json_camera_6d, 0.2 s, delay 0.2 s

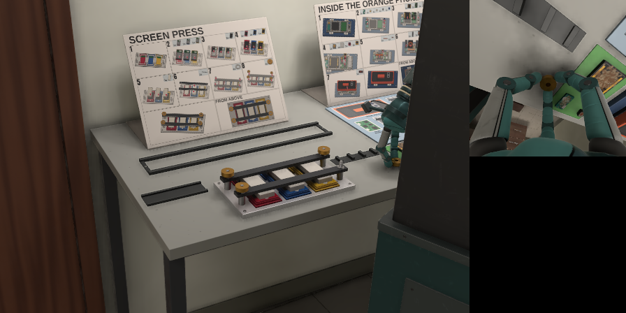R 398 8 1542, 0 88 47, 90 -20 39, 28, tips 0 -21 153, 19 11 153, -20 12 152. Base. Camera 1596, 1 -89 -46
{"arm": {"position": [0.398, 0.008, 1.542], "rotation": [-0.442, -0.421, 0.792, 0.897, -0.203, 0.393], "gripper": 0.028, "thumb": [0.000, -0.021, 0.153], "index": [0.019, 0.011, 0.153], "middle": [-0.020, 0.012, 0.152]}, "base": [0.000, 0.000, 0.000]}

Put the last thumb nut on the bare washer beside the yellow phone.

{"arm": {"position": [0.398, 0.002, 1.539], "rotation": [-0.442, -0.419, 0.793, 0.897, -0.202, 0.393], "gripper": 0.009, "thumb": [0.000, -0.012, 0.148], "index": [0.008, 0.004, 0.147], "middle": [-0.010, 0.006, 0.147]}, "base": [0.000, 0.000, 0.000]}
